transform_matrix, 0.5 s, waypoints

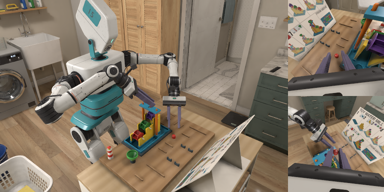R 482 -64 271, 52 48 -71, 68 -73 0, 21. L 560 37 92, 36 -61 -71, -85 -52 0, 42. Camera 986 -793 832, -52 69 -51, 81 59 -3
right matrix: 0.517 0.682 0.518 0.482 0.485 -0.732 0.479 -0.064 0.705 0.004 -0.709 0.271; gripper: 0.021
left matrix: 0.369 -0.855 0.365 0.560 -0.603 -0.519 -0.606 0.037 0.707 0.004 -0.707 0.092; gripper: 0.042

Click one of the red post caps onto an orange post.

right matrix: 0.514 0.681 0.521 0.489 0.482 -0.732 0.482 -0.051 0.710 0.004 -0.704 0.265; gripper: 0.011
left matrix: 0.369 -0.855 0.364 0.561 -0.603 -0.518 -0.606 0.037 0.707 0.004 -0.707 0.092
